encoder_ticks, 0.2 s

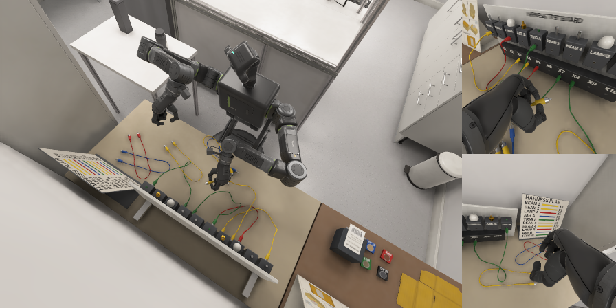R joints 146 43 -91 108 -89 101 -78, 471 -170 322, 16 22 -96, 82 -58 0, 13, tips 17 27 106, 17 66 108, 6 44 74, -10 40 66, -21 39 59. L joints 104 34 -84 119 -128 99 -39, 537 87 113, 37 -39 -84, -65 -76 7, 1, tips 18 -35 106, 19 -57 108, 7 -45 63, -10 -42 56, -22 -41 51. Torso joints 174. Base. Camera 813 261 1105, -42 -15 -89, -51 86 9
3705,2533,1015,3273,1040,3195,1158,13,17,27,106,17,66,108,6,44,74,-10,40,66,-21,39,59,3232,2436,1095,3402,596,3176,1604,1,18,-35,106,19,-57,108,7,-45,63,-10,-42,56,-22,-41,51,174,0,0,2048

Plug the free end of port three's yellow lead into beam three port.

3706,2534,1016,3272,1041,3196,1157,13,17,27,106,17,66,108,6,44,74,-10,40,66,-21,39,59,3269,2405,1076,3347,633,3237,1685,0,21,-53,95,23,-38,96,7,-45,63,-11,-42,56,-21,-41,51,173,0,0,2048
